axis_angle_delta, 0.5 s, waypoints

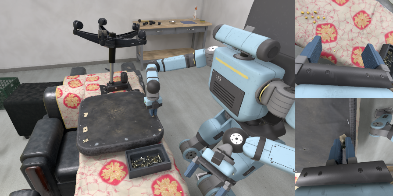R 519 -78 98, 0 0 -100, -99 -10 0, 12. L 514 482 228, 70 30 -64, 39 -92 0, 94. Camera 748 767 753, -19 -82 -54, -97 23 0

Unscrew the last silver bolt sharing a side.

right position: 0.0 0.0 0.0; rotation: 0.00 0.00 1.00 64.7; gripper: 0.0
left position: 0.0 0.0 0.0; gripper: 9.4
